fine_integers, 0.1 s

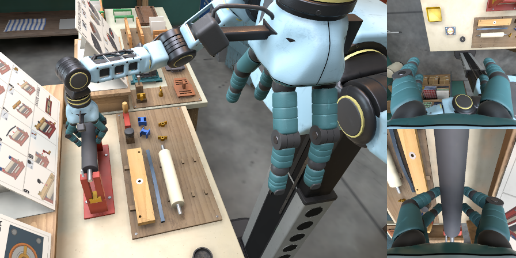R 539 -176 984, 0 0 -100, 100 4 0, 34, tips 19 -24 130, 19 26 130, -19 26 131, -19 -25 130. L 272 281 1418, 0 0 -100, 0 -100 0, 112, tips 19 66 131, 19 -66 131, -19 -66 131, -19 66 131. Base. Camera 418 487 1636, -21 -69 -69, -97 22 7
53866,-17594,98359,-21697,-22684,67,3433,1868,-2441,12972,1857,2612,13050,-1857,2607,13060,-1857,-2452,13019,27243,28128,141794,31410,14,-31,11170,1856,6611,13104,1857,-6607,13105,-1857,-6607,13105,-1857,6614,13101,0,0,0

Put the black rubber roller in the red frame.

53810,-17607,94995,-21694,-22702,-2,1967,1864,865,11364,1857,-2385,9554,-1857,-2487,9461,-1857,2347,9723,27210,28149,141796,31418,14,-40,11170,1856,6611,13104,1857,-6607,13105,-1857,-6607,13105,-1857,6614,13101,-7,-2,0
